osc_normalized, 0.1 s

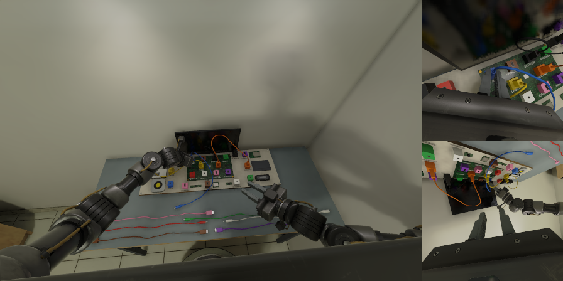R 364 -163 222, 70 61 -37, -66 75 -1, 29. L 621 59 63, 50 -36 -79, -58 -82 0, 10. Base. Head -5 52. Camera 125 -7 827, 61 -5 -79, -9 -100 0

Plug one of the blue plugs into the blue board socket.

[0.000, 0.000, 0.000, 0.000, 0.000, 0.000, 0.48, 0.000, 0.000, 0.000, 0.000, 0.000, 0.000, 1.00, 0.000, 0.000, 0.000, 0.000, 0.000]
